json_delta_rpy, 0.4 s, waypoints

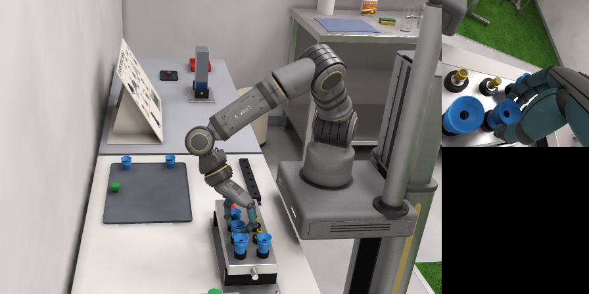R 346 238 125, 0 0 -100, -77 63 0, 30, tips 12 16 105, 20 59 105, 5 59 106. Base. Camera 546 1198 812, -14 -88 -45, -99 13 5

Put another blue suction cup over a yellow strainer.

{"arm": {"position": {"x": 5.2, "y": -19.6, "z": 24.5}, "rotation": {"roll": -0.1, "pitch": 0.0, "yaw": -3.6}, "grip": 0.46, "thumb": {"thumb_x": 1.0, "thumb_y": -1.8, "thumb_z": 0.0}, "index": {"index_x": 0.0, "index_y": 5.6, "index_z": 0.0}, "middle": {"middle_x": 0.0, "middle_y": 5.7, "middle_z": 0.0}}, "base": {"forward": -0.2, "left": 0.1, "turn_left": 0.0}}
